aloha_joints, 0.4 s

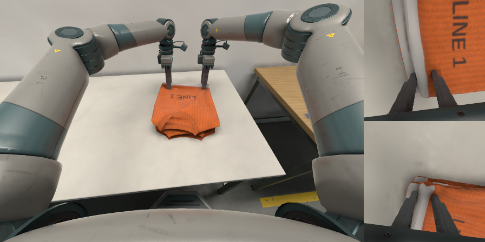R joints 105 15 -117 62 -61 83 -49, 721 -124 865, -13 0 -99, -99 0 13, 35. L joints 98 11 -101 58 107 -91 -44, 723 71 865, -13 0 -99, -99 0 13, 35. Torso joints 573. Base. Head 0 52. Camera 132 0 1291, 61 0 -79, 0 -100 0
[1.708, 0.194, -1.759, 1.012, 1.863, -1.596, -0.776, 0.27, 1.836, 0.260, -2.036, 1.087, -1.064, 1.452, -0.862, 0.27, 0.573, 0.000, 0.000, 0.000, 0.000, 0.907]

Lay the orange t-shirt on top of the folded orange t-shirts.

[1.725, 0.203, -1.768, 1.038, 1.791, -1.510, -0.760, 0.27, 1.855, 0.262, -2.046, 1.109, -1.137, 1.362, -0.835, 0.27, 0.573, 0.000, 0.000, 0.000, -0.001, 0.907]
